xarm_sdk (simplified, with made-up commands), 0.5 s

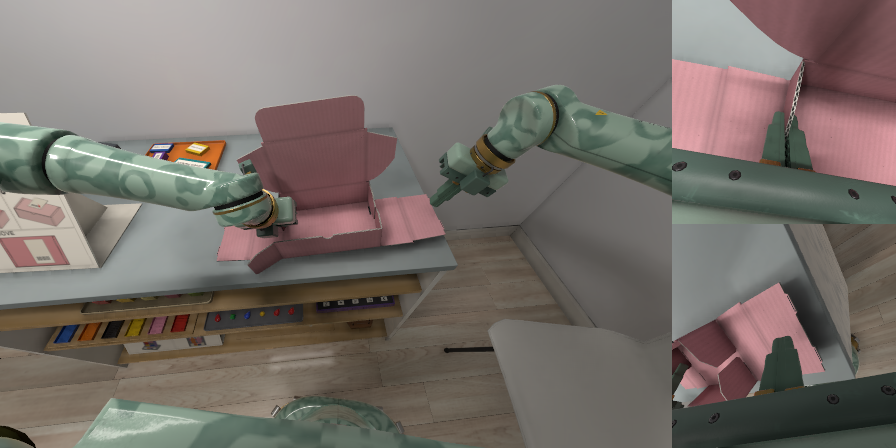R 560 -181 83, 7 36 -93, -10 -93 -36, 0. L 506 168 29, 49 -1 -87, 15 -98 10, 2. Base. Head 6 52. Camera 184 7 446, 62 6 -78, 10 -100 0
right.set_servo_cartesian([559.8, -180.6, 82.9, -158.7, -1.5, -6.7])
right.set_gripper_position(0)
left.set_servo_cartesian([505.7, 168.4, 28.6, 173.6, -28.9, 11.8])
left.set_gripper_position(16)
base.move(0.0, 0.0, 0.0)
head.move(5.7, 51.6)

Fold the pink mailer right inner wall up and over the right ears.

right.set_servo_cartesian([563.7, -208.8, 30.1, -155.6, 4.3, -8.8])
right.set_gripper_position(3)
left.set_servo_cartesian([506.2, 169.8, 25.9, 171.9, -28.4, 12.8])
left.set_gripper_position(0)
head.move(5.8, 51.6)
